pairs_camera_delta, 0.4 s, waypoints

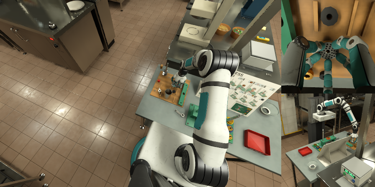R 325 -83 1016, 0 47 88, -27 -85 46, 33, tips 0 -24 144, 25 -9 145, 15 20 145, -15 20 144, -24 -8 145. Base. Camera 889, 0 -47 -88

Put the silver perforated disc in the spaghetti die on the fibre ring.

position x=+39 y=-8 z=-71 rotation rx=-0.1 ry=+0.0 rz=+0.0 grip=-18 thumb thumb_x=+0 thumb_y=+3 thumb_z=-1 index index_x=-9 index_y=+4 index_z=-4 middle middle_x=-5 middle_y=-7 middle_z=-3 ring ring_x=+5 ring_y=-6 ring_z=-3 little little_x=+9 little_y=+3 little_z=-4 | base forward=+0 left=+0 turn_left=+0.0
